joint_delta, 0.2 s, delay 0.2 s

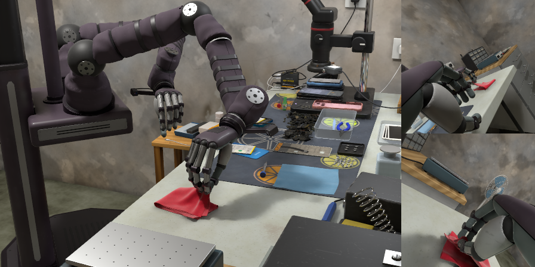R joints 13 60 -66 92 -33 50 127, 217 -788 51, -40 -27 -88, -77 -43 48, 0, tips 15 35 140, 21 47 142, 4 46 141, -13 42 136, -28 45 121. L joints -8 90 64 106 24 -12 -107, 225 -434 75, -17 -65 -74, 9 74 -67, 30, tips 15 -20 140, 21 -65 141, 4 -65 141, -13 -65 136, -27 -68 121. Torso joints 429. Camera -153 -1778 564, 32 88 -34, 94 -35 -3

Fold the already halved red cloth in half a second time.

R497498496502500509499500t502520493i498488494m500493497r500500500l500500500 Lt500499500i500500500m500500500r500500500l500500500
